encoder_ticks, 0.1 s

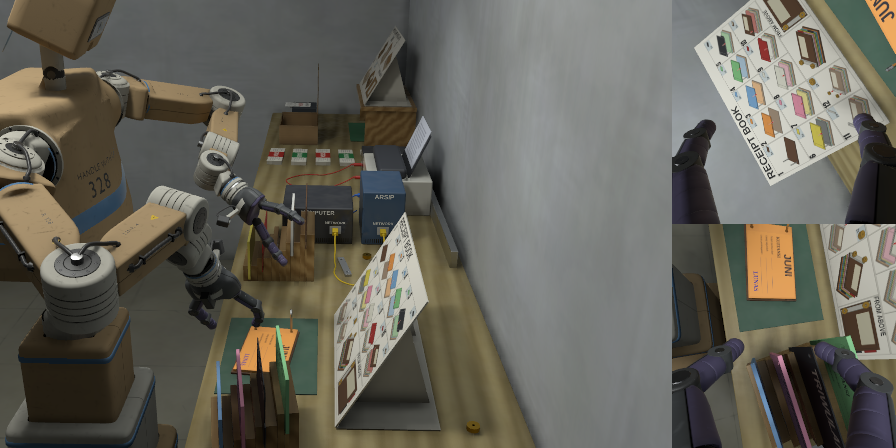R joints 64 55 -64 129 -71 -14 164, 358 -190 187, 26 44 -86, 96 -20 19, 67, tips 0 -46 146, 0 37 147. L joints 78 39 -105 129 -9 -60 80, 443 74 234, 74 -45 -49, -26 48 -84, 126, tips 0 75 146, 0 -74 146. Torso joints 551. Base. Camera 510 -1379 859, 2 93 -37, 100 -1 2
2780,2672,1323,3516,1235,1891,3920,67,0,-46,146,0,37,147,2935,2487,854,3512,1947,1364,2961,126,0,75,146,0,-74,146,551,0,0,2048

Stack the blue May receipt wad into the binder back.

2741,2786,1340,3552,1268,1893,3803,50,0,-38,146,0,25,147,2935,2486,854,3512,1944,1364,2964,126,0,75,145,0,-74,146,551,0,0,2048
